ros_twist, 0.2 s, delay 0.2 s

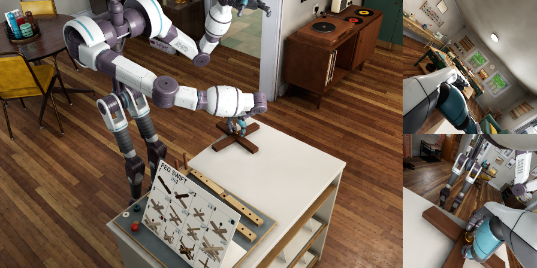R 648 191 49, 1 0 -100, -100 7 -1, 40, tips 21 28 153, 34 88 155, 9 88 154. L 518 488 561, 68 -72 -12, -73 -68 -2, 119, tips 21 13 152, 30 -130 154, 6 -130 154. Base. Camera 1613 -1044 1329, -54 55 -64, 74 67 -6

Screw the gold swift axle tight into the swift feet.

right_twist: {linear: {x: 0.000, y: 0.000, z: 0.000}, angular: {x: 0.00, y: 0.00, z: 0.00}}
right_gripper: {position: 0.033}
right_thumb: {thumb_x: 0.000, thumb_y: 0.026, thumb_z: -0.001}
right_index: {index_x: 0.000, index_y: -0.030, index_z: 0.000}
right_middle: {middle_x: 0.001, middle_y: -0.021, middle_z: -0.002}
left_twist: {linear: {x: 0.000, y: 0.000, z: 0.000}, angular: {x: 0.00, y: 0.00, z: 0.00}}
left_gripper: {position: 0.119}
left_thumb: {thumb_x: 0.000, thumb_y: 0.000, thumb_z: 0.000}
left_index: {index_x: 0.000, index_y: 0.000, index_z: 0.000}
left_middle: {middle_x: 0.000, middle_y: 0.000, middle_z: 0.000}
cmd_vel: {linear: {x: 0.000, y: 0.000}, angular: {z: 0.00}}
